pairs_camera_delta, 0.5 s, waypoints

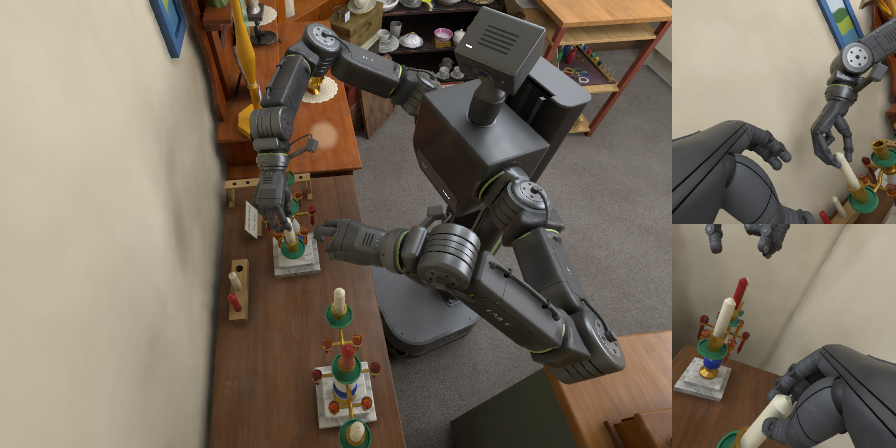R -104 -1 774, 19 75 63, -23 66 -72, 13, tips 13 23 104, 21 48 106, 5 50 105, -9 36 47, -18 35 43. L 7 31 628, -34 22 91, 88 41 23, 50, tips 13 -8 105, 20 -71 106, 6 -71 105, -8 -34 56, -18 -33 50. Base. Camera 951, 0 -58 -81

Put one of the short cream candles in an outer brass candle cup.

R: position x=-4 y=+0 z=+0 rotation rx=+0.0 ry=-0.1 rz=+0.0 grip=-13 thumb thumb_x=+2 thumb_y=+13 thumb_z=-3 index index_x=-2 index_y=-6 index_z=-2 middle middle_x=+0 middle_y=-5 middle_z=-2 ring ring_x=+0 ring_y=+0 ring_z=+0 little little_x=+0 little_y=+0 little_z=+0 | L: position x=+0 y=+0 z=+0 thumb thumb_x=+0 thumb_y=+0 thumb_z=+0 index index_x=+0 index_y=+0 index_z=+0 middle middle_x=+0 middle_y=+0 middle_z=+0 ring ring_x=+0 ring_y=+0 ring_z=+1 little little_x=+0 little_y=+0 little_z=+0 | base forward=+0 left=+0 turn_left=+0.0
